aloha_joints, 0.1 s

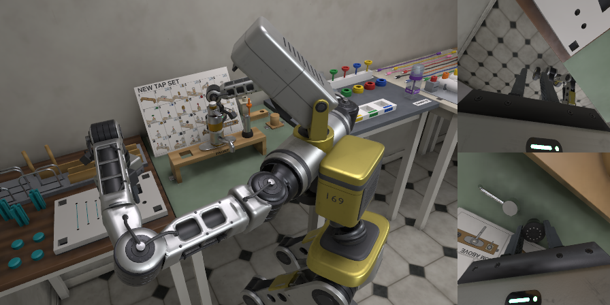R joints 98 30 -107 72 -80 80 23, 548 -186 813, 0 -1 -100, -30 96 -1, 39. L joints 111 77 -85 107 103 -113 -140, 361 380 980, 0 0 -100, 12 -99 0, 28. Torso joints 284. Base. Camera -253 674 1535, 54 -62 -56, -78 -61 -8
[1.942, 1.342, -1.478, 1.869, 1.800, -1.977, -2.440, 0.25, 1.707, 0.517, -1.864, 1.248, -1.392, 1.397, 0.399, 0.36, 0.284, 0.000, 0.000, 0.000]

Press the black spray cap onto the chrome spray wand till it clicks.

[1.943, 1.343, -1.477, 1.870, 1.801, -1.977, -2.440, 0.25, 1.795, 0.587, -1.840, 1.375, -1.365, 1.471, 0.454, 0.28, 0.284, 0.000, 0.000, 0.000]
